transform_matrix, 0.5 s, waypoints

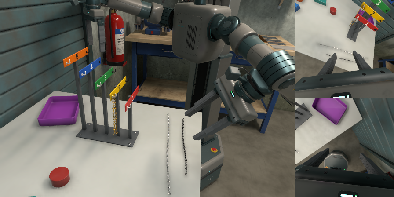R 617 -108 1032, 0 0 -100, 0 -100 0, 128. L 589 525 941, 33 -54 -77, -32 -83 45, 68. Camera 1007 860 1303, -52 -71 -48, -82 58 3
right matrix: 1.000 0.000 -0.002 0.617 0.000 -1.000 -0.003 -0.108 -0.002 0.003 -1.000 1.032; gripper: 0.128
left matrix: 0.888 -0.323 0.328 0.589 -0.103 -0.833 -0.543 0.525 0.449 0.449 -0.773 0.941; gripper: 0.068

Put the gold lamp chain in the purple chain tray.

right matrix: 1.000 0.000 -0.001 0.618 0.000 -1.000 -0.001 -0.108 -0.001 0.001 -1.000 1.032
left matrix: 0.681 -0.663 0.310 0.688 -0.499 -0.731 -0.465 0.424 0.535 0.162 -0.829 1.000; gripper: 0.053
